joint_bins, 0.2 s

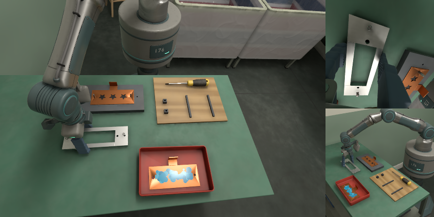R joints 46 61 62 -4 67 -111, 489 -494 16, -16 7 -98, -91 38 18, 75. Torso joints 144. Base. Camera 818 -426 604, -41 33 -85, 47 88 11

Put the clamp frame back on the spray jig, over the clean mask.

128 125 128 128 131 128 186 128 128 128 128
